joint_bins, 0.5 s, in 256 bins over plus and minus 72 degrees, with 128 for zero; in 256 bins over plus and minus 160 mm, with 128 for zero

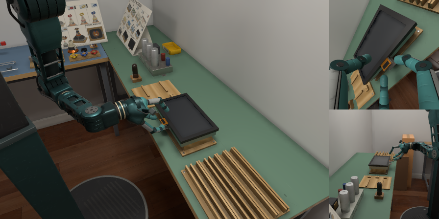R joints 89 -30 125 88 -73 94, 294 -186 102, 73 -23 -65, -63 16 -76, 54, tips 0 -39 152, 29 17 152, -29 17 153. Torso joints 674. Base. Camera -116 -620 643, 54 54 -64, 70 -71 -1

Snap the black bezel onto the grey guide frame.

94 151 145 75 122 174 208 128 106 128 147 139 128 109 139 128 128 128 128 128
